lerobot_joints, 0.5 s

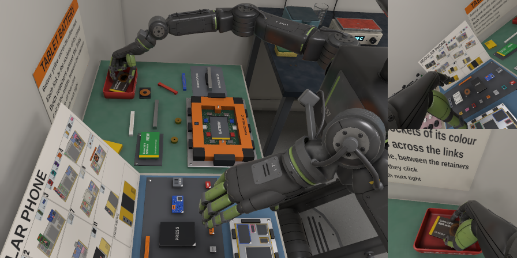R joints 88 42 -97 49 104 -38 27, 713 -334 21, 14 45 -88, 96 -28 1, 24, tips 15 19 124, 16 72 125, 7 44 63, -10 43 56, -22 42 51. L joints 114 70 -72 118 89 -97 47, 410 295 247, 0 0 -100, -100 0 0, 96, tips 15 12 123, 21 -106 124, 4 -106 125, -13 -107 122, -28 -104 102. Torso joints 334. Base. Camera 529 555 710, -7 -68 -73, -100 3 7
{"right_j1.pos": 88.1, "right_j2.pos": 42.3, "right_j3.pos": -96.8, "right_j4.pos": 49.1, "right_j5.pos": 104.3, "right_j6.pos": -37.9, "right_j7.pos": 27.0, "right_grip.pos": 25, "right_thumb_x.pos": 14.9, "right_thumb_y.pos": 19.0, "right_thumb_z.pos": 124.5, "right_index_x.pos": 15.5, "right_index_y.pos": 71.7, "right_index_z.pos": 125.4, "right_middle_x.pos": 6.7, "right_middle_y.pos": 44.4, "right_middle_z.pos": 63.1, "right_ring_x.pos": -10.2, "right_ring_y.pos": 43.3, "right_ring_z.pos": 56.3, "right_little_x.pos": -22.1, "right_little_y.pos": 41.6, "right_little_z.pos": 50.9, "left_j1.pos": 113.8, "left_j2.pos": 69.9, "left_j3.pos": -72.3, "left_j4.pos": 117.9, "left_j5.pos": 88.5, "left_j6.pos": -96.6, "left_j7.pos": 47.3, "left_grip.pos": 100, "left_thumb_x.pos": 15.1, "left_thumb_y.pos": 12.0, "left_thumb_z.pos": 123.1, "left_index_x.pos": 21.1, "left_index_y.pos": -105.7, "left_index_z.pos": 124.2, "left_middle_x.pos": 4.0, "left_middle_y.pos": -106.2, "left_middle_z.pos": 125.3, "left_ring_x.pos": -12.5, "left_ring_y.pos": -106.9, "left_ring_z.pos": 121.5, "left_little_x.pos": -28.1, "left_little_y.pos": -104.4, "left_little_z.pos": 102.2, "t1.pos": 333.8, "forward.pos": 0.0, "left.pos": 0.0, "turn_left.pos": 0.0}

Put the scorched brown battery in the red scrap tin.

{"right_j1.pos": 86.9, "right_j2.pos": 41.9, "right_j3.pos": -96.3, "right_j4.pos": 48.5, "right_j5.pos": 104.3, "right_j6.pos": -37.1, "right_j7.pos": 26.5, "right_grip.pos": 9, "right_thumb_x.pos": 16.0, "right_thumb_y.pos": 28.0, "right_thumb_z.pos": 122.5, "right_index_x.pos": 16.5, "right_index_y.pos": 63.7, "right_index_z.pos": 123.4, "right_middle_x.pos": 6.7, "right_middle_y.pos": 44.4, "right_middle_z.pos": 65.2, "right_ring_x.pos": -10.2, "right_ring_y.pos": 42.3, "right_ring_z.pos": 57.3, "right_little_x.pos": -21.2, "right_little_y.pos": 40.8, "right_little_z.pos": 51.5, "left_j1.pos": 113.8, "left_j2.pos": 69.9, "left_j3.pos": -72.4, "left_j4.pos": 117.9, "left_j5.pos": 88.5, "left_j6.pos": -96.6, "left_j7.pos": 47.3, "left_grip.pos": 100, "left_thumb_x.pos": 15.1, "left_thumb_y.pos": 12.0, "left_thumb_z.pos": 123.1, "left_index_x.pos": 21.1, "left_index_y.pos": -105.6, "left_index_z.pos": 124.2, "left_middle_x.pos": 4.0, "left_middle_y.pos": -106.2, "left_middle_z.pos": 125.3, "left_ring_x.pos": -12.5, "left_ring_y.pos": -106.9, "left_ring_z.pos": 121.5, "left_little_x.pos": -28.1, "left_little_y.pos": -104.4, "left_little_z.pos": 102.2, "t1.pos": 333.8, "forward.pos": 0.0, "left.pos": 0.0, "turn_left.pos": 0.0}
